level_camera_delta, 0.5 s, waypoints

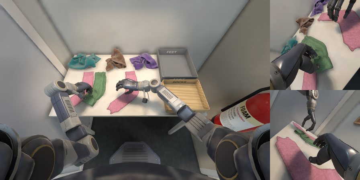R -89 644 392, -56 82 11, -80 -57 17, 50, tips 15 14 125, 21 79 126, 4 79 125, -13 80 122, -27 82 110. L -312 637 356, -3 100 -7, -36 -7 -93, 30, tips 15 -24 124, 21 -69 125, 4 -69 125, -13 -70 121, -28 -71 109. Base. Head 0 58. Camera 1509, 0 85 53, 100 0 0

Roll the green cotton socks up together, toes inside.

R500500500500500500499t500500500m500500500l500500500 L527495571467494513501t500500500i500500500m500500500r500500500l500500500 B500500500
